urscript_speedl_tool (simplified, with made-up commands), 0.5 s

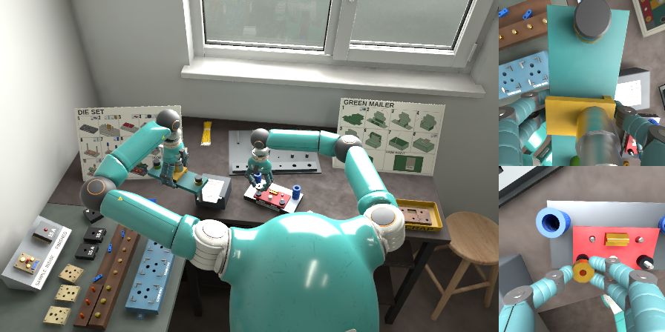R 47 1146 1080, 0 100 -1, 92 0 -38, 17, tips 0 -18 145, 12 16 146, -12 16 147. L -236 990 977, 0 100 0, 44 0 90, 65, tips 0 41 145, 12 -41 146, -12 -41 146. Base. Camera 1979, 1 69 72, 100 -1 0

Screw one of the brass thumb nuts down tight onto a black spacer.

right: speedl(in_tool([-0.004, 0.000, 0.015, 0.00, 0.03, -0.01]), a=5)
right: rq_move(251)
right: set_thumb([0.000, 0.000, 0.000])
right: set_index([0.000, 0.000, 0.000])
right: set_middle([0.000, 0.000, 0.000])
left: speedl(in_tool([0.000, 0.000, 0.000, 0.00, 0.00, 0.00]), a=5)
left: rq_move(154)
left: set_thumb([0.000, 0.000, 0.000])
left: set_index([0.000, 0.000, 0.000])
left: set_middle([0.000, 0.000, 0.000])
set_base([0.000, 0.000, 0.000])
